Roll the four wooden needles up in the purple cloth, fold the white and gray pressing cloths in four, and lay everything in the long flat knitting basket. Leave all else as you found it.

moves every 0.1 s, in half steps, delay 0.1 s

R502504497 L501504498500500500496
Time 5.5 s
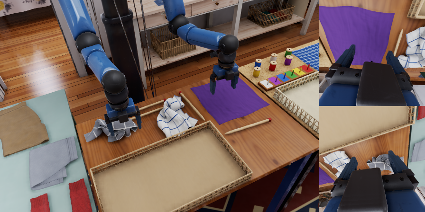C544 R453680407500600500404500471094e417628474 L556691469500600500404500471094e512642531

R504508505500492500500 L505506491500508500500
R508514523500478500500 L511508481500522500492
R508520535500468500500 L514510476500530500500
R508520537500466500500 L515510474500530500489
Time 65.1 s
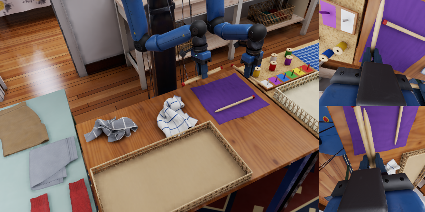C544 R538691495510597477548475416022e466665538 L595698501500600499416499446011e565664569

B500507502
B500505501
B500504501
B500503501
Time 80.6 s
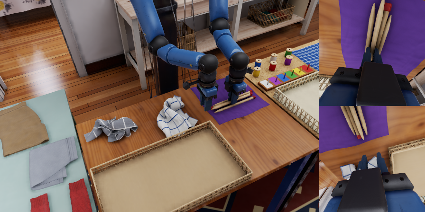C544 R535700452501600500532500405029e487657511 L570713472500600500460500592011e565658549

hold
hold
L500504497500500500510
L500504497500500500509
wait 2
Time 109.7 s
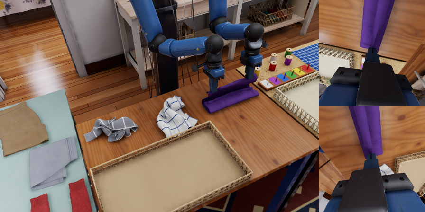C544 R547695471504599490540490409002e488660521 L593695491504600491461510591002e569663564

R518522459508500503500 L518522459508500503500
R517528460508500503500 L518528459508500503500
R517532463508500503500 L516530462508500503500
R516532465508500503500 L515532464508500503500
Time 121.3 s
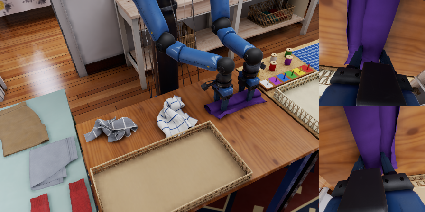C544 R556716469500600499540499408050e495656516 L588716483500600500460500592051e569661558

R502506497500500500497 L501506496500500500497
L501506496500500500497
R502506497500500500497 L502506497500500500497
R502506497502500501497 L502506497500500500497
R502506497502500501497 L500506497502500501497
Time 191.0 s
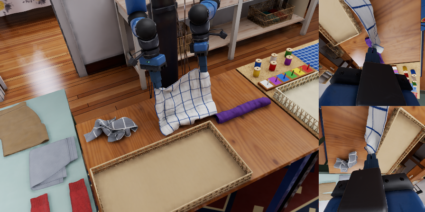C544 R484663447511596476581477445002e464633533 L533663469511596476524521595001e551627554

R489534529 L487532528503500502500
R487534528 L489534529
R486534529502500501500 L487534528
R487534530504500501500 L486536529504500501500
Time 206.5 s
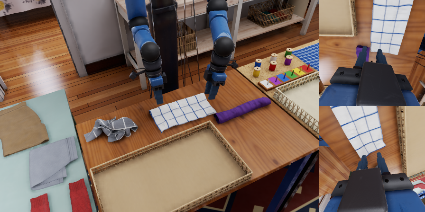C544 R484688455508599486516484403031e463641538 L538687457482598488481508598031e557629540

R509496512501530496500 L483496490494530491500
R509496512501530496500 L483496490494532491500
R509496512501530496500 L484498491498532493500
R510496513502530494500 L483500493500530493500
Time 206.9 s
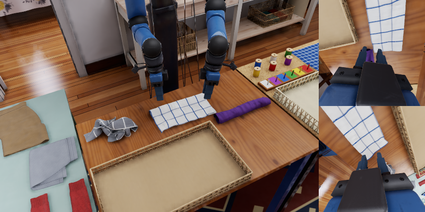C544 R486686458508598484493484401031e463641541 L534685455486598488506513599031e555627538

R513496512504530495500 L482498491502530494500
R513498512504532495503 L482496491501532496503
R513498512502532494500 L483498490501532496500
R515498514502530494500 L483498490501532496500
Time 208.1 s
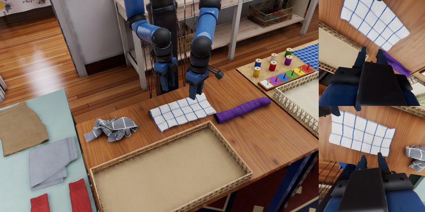C544 R496681468507598483428493431034e461641546 L522682452494600498572506569034e546618526

R523500512504530495500 L478500486501530496500
R525500513504530495503 L478502486501530496500
R526500512502532494500 L478502486501532496500
R524500511502530494500 L480502487501530496500
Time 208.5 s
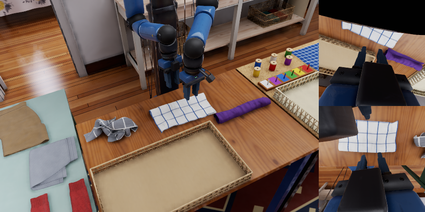C544 R502681472507598483413498450034e460641546 L517681450498600500587502550034e542613522

R515502506502518497500 L487504490501518496500
hold
hold
hold
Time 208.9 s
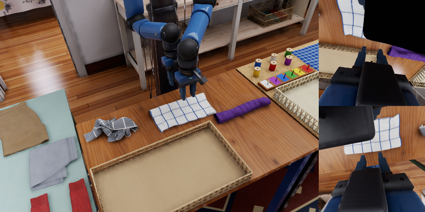C544 R504680473507598484408500460037e460641546 L515681449500600500592500540034e540611521

hold
hold
R502506497 L499510494
R502518497e487512520 L499520494e499534522
R501532498e487528520 L499532494e499550522
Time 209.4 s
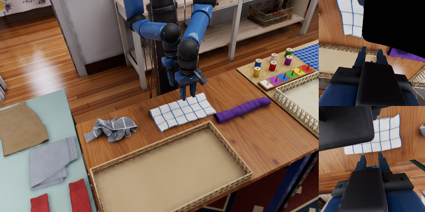C544 R504682473507598483408500460037e460642546 L515682449500600500592500540034e541612521

R501544498e487538520 L500546493e500560520
R501552498e487540520 L499556492e499560519
R501556498e486540522 L499558492e499560519
R501550498e487540520 L498550493e499560519
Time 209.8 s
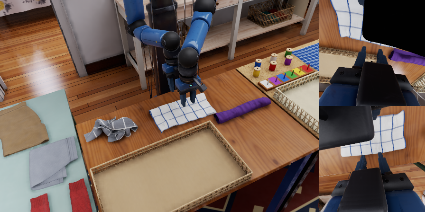C544 R504692473507598484408500460037e460651546 L515693449500600500592500540034e540621521

R501546498e489540519 L499546494e499562522
R501542498e489540519 L499544494e499562522
R501544498e489540519 L499546494e500562520
R501546496e489540519 L500548493e499560519
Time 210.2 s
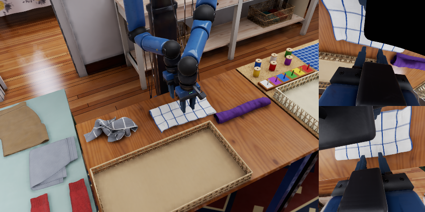C544 R504702473507598483408500460037e460660546 L515702449500600500592500540034e540631521

R501546496e490540517 L500548493e499560519
R502542497e490540517 L499544494e500560520
R501532498e490540517 L499534494e499562522
R501518498e491526516 L499520494e500546520
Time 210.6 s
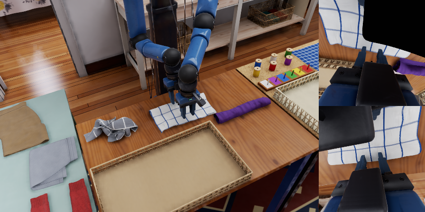C544 R504710473507598483408500460037e460670546 L515710449500600500592500540034e541641521

hold
hold
hold
hold
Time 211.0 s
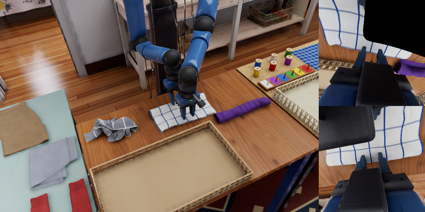C544 R504710473507598483408500460037e460671546 L515710449500600500592500540034e541642522

R503510500501502498500 L496514495500502500500
R502516501501504498500 L494520495500506500500
R502520501500506500500 L495522494500506500500
R503520500500506500500 L496522495499504502500
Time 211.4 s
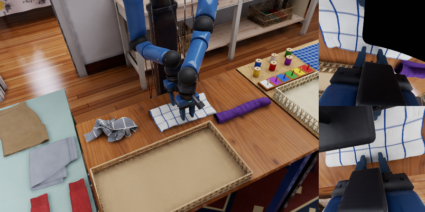C544 R504713474507598484407500463037e459671547 L514713450500600500593500537034e540641521

R503518500 L498522493499504502500
R501518498503500500497 L499520494
R501518498502500501496 L499520492
R502516497500500500509 L499520492
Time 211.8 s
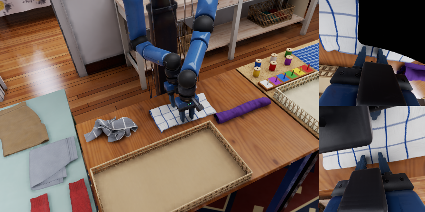C544 R505716474507599484407501464037e459671547 L514716450500600499593501535034e540640521

hold
R501510498 L499514494
hold
hold
hold
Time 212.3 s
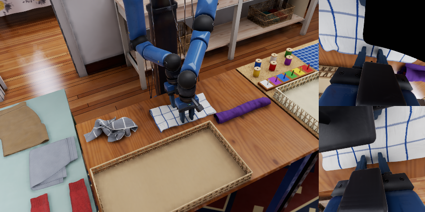C544 R505716474507598484407501464036e459671547 L514716449500600499593501535034e540640520

hold
R500510497500500500495 L499514494502500501497
hold
hold
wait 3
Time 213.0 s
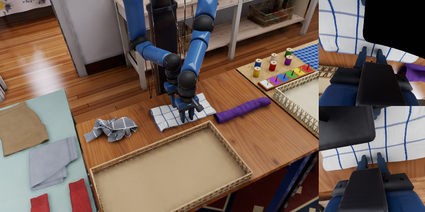C544 R505716474507598483407500464031e459671547 L514716449499600499593501535031e540640520

R501510496501500498495 L499514494501500498494
hold
L499514494502500501500
hold
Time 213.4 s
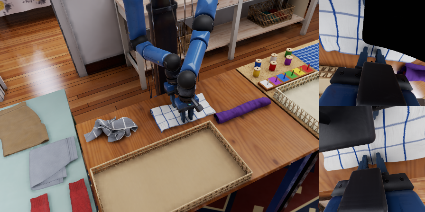C544 R505716474507598484407501464026e459671547 L514716449500600499594500535026e540640520

R501510498502500501495 L499514494502500501495
hold
hold
hold
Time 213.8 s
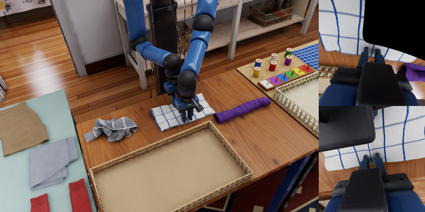C544 R505716474507598484407501464022e459671547 L514716449500600499594501535022e540640520

R500510497500500500495 L499514494500500500495
hold
hold
hold
R501510498501500498496 L499514494503500500494
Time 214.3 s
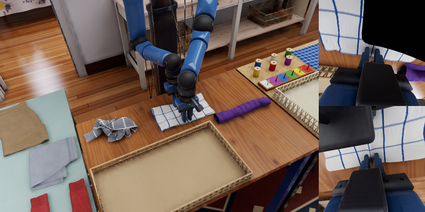C544 R505716474507598484407500464017e459671547 L514716449500600499594501535018e540640520

hold
hold
R500510497502500501500
R500510497502500501496 L499514494500500500496
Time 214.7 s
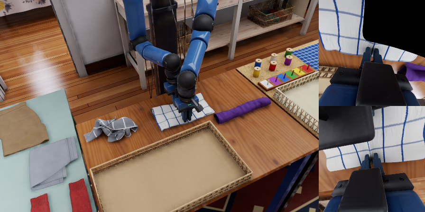C544 R505716474507598484407501464014e459671547 L514716449500600500594500535013e539639520

hold
R501510498500500500497
hold
L499514494502500501497
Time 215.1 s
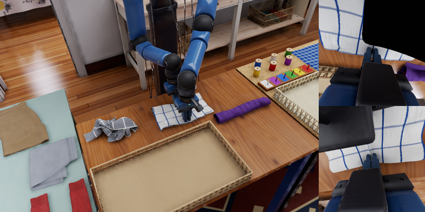C544 R505716474507598483407501464006e459671547 L514716449500600499594500535008e539640520

hold
L501514496502500501505
hold
L501514496501498498495
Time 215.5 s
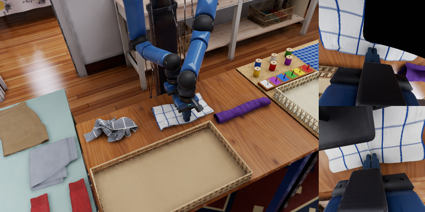C544 R505716474507598483407501464006e459671547 L514716449499600499594501535002e540640520

hold
hold
hold
hold
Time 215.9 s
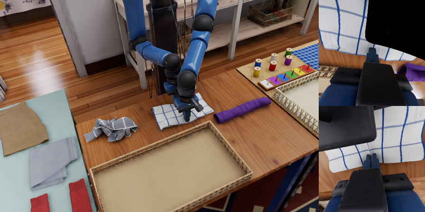C544 R505716474507598483407501464006e459671547 L514716449500600499593500536000e540640520

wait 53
R501508498 L501508496
R501506498498500499500 L501500496
R501504498497500498500 L499496494
R501502498497500498500 L499492494502500501515
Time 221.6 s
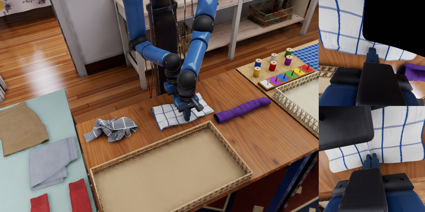C544 R505716474508598482407501464006e459671548 L514715450500600500593500536000e540641521

R502498497497500498500 L499494494
R502492497496500499500 L499496494500500500531
R502490497496500499500 L499498494
R500488497497500498500 L499498494500502500530
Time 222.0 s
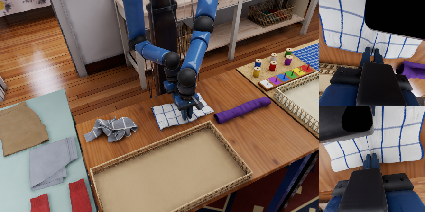C544 R505714474509597479407501464006e458671549 L514713450500600500593500536030e540641521

R501486496497500498500 L498498496
R502484497497500498500 L500500497
R502492497
R501500498498500499500
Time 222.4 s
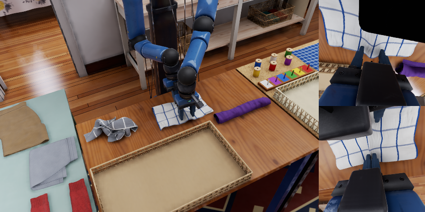C544 R505710473511597477407502464006e457670550 L514712450500600500594500535046e540642522

L499506494
hold
L499506494500500500495
L498512493
L499518492500500500490
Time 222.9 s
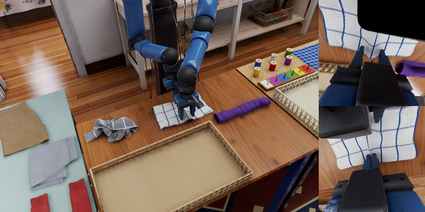C544 R505710473511597476407502464006e457670550 L514712450500600500594500535046e540642522

L499520492
L499520492
L499520492
L499518492
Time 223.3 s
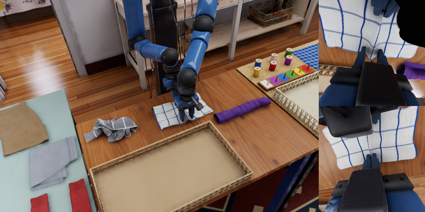C544 R505710473511597476407502464006e457670550 L514715450500600500594500535036e540640521

L499516492
L499516492
hold
R501504496
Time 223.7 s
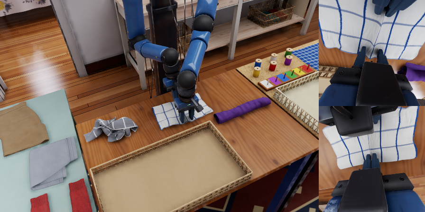C544 R505710474511597476407502464006e457670550 L513716449500600500594500535036e539639520

L500514493500500500493
hold
hold
hold
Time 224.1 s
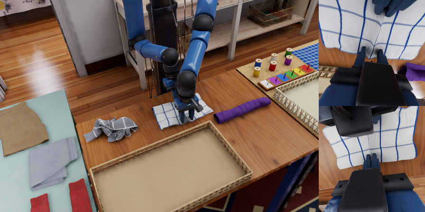C544 R505710473511597476407502464006e457670550 L514716449500600499593500536030e539639520

hold
hold
L499516494502500501493
hold
hold
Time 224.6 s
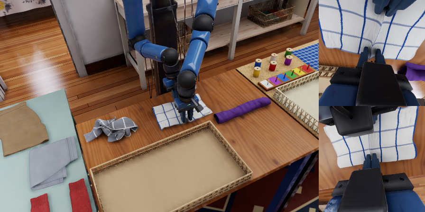C544 R505710473511597476407502464006e457670550 L514716449500600499593500536023e539639520

hold
L501514496500500500494
hold
hold
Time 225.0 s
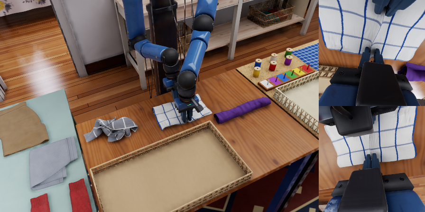C544 R505710473511597476407502464006e457670550 L514716449500600499593501536017e540640520

hold
L498514496502500501493
hold
L501514496
hold
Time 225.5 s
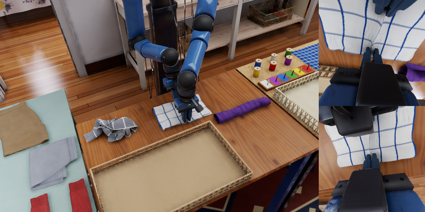C544 R505710473511597476407502464006e457670550 L513716449499600499593501536012e540639520

L501514496501500498496
hold
hold
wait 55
R501502498502500501500 L502506497
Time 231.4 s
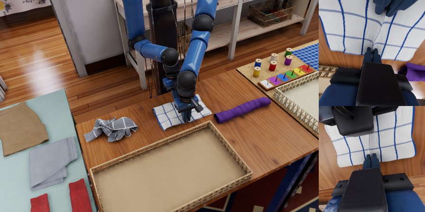C544 R505710473511597476407502464006e457670550 L513716449500600499593501536007e539639520

R501500498503500502500 L501498498
R502498497505500504500 L501490496
R501498498 L499486494
R501500498504500501500 L499486494
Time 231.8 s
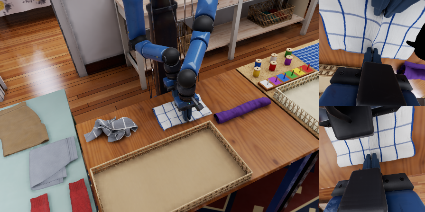C544 R505709473509597479407501464006e458671548 L514713449500600500593500536007e540641521

R500500500506500502500 L499486494
R501500498 L499486494
R501500498503500502500 L501488496
L501494496
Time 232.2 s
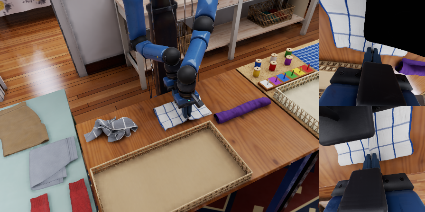C544 R505708474508598482407501464006e459671547 L514709449500600500593500536007e540642522

hold
hold
hold
R500500497 L498500493
R500488497e491484516 L499490494e498500516
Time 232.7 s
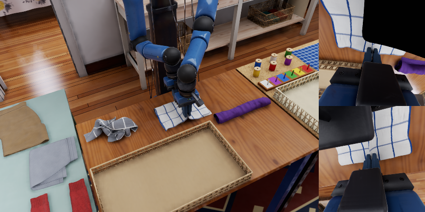C544 R505708474508598482407501464006e460671547 L514708450500600500593500536007e540642522

R502472497e491466516 L499474494e498482516
R502460497e489456514 L499462494e500474517
R501452498e490458513 L499454494e500476517
R500458500e491460516 L501458496e499478519
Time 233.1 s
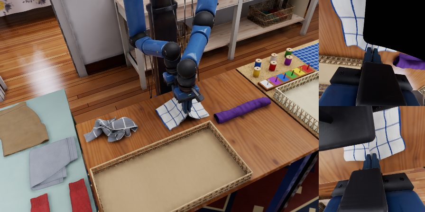C544 R505698473508598482407501464006e460663546 L514699449500600500593500536007e540634522

R501466498e490460517 L501466496e500478517
R502466497e490460517 L499468494e498476516
R502464497e490458517 L499466494e498476516
R501466498e489458519 L499466494e499476519
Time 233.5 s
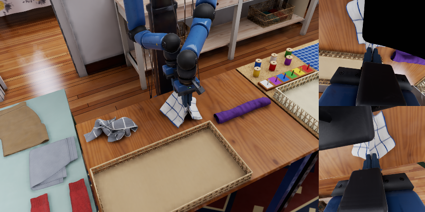C544 R505689473508598482407501464006e460654546 L514690449500600500593500536007e540625522

R501466498e489458519 L499468494e499476519
R501472498e487458520 L499474494e498476516
R501486498e487468520 L499488494e498486516
hold
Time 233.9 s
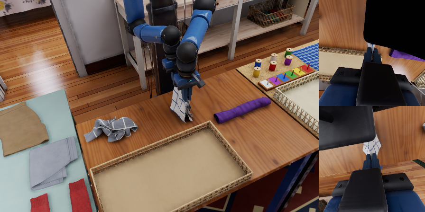C544 R505683474508598482407501464006e460646546 L514684450500600500593500536007e540617522

hold
hold
hold
hold
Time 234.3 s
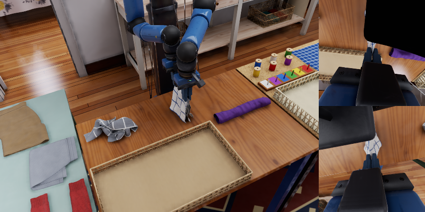C544 R505683474508598482407501464006e460646546 L514684449500600500593500536007e540617522

hold
hold
hold
hold
